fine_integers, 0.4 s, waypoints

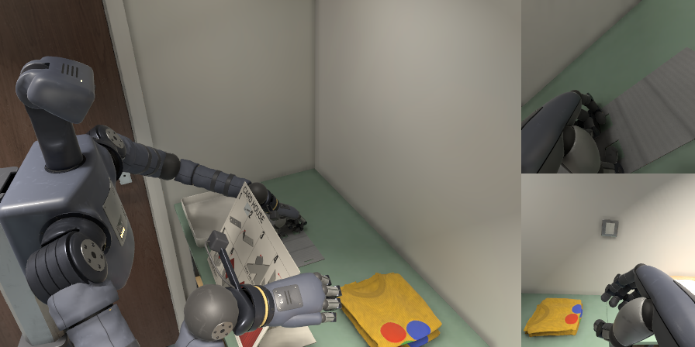R 473 -333 415, 35 53 -77, 94 -16 31, 26, tips 15 26 124, 21 67 126, 4 68 125, -12 68 122, -28 70 109. L 587 331 -5, 1 0 -100, -98 -18 -1, 21, tips 16 -22 106, 17 -72 107, 6 -44 74, -10 -40 66, -22 -39 60. Camera 326 -862 993, 12 85 -52, 98 -18 -6
47262,-33316,41465,-20568,-19209,-9796,2643,1496,2606,12435,2098,6743,12553,406,6756,12543,-1245,6766,12176,-2770,6991,10941,58673,33053,-452,-24107,20090,-82,2087,1646,-2194,10621,1670,-7201,10701,615,-4361,7448,-1014,-4025,6607,-2169,-3947,5959

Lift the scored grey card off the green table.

47295,-33334,41432,-20579,-19194,-9798,2613,1505,2549,12452,2095,6771,12519,407,6749,12546,-1248,6759,12179,-2758,7025,10940,58602,33004,-757,-24109,20108,-73,1326,1747,-2654,10621,1771,-6727,10725,616,-4362,7459,-997,-4032,6564,-2144,-3948,5962
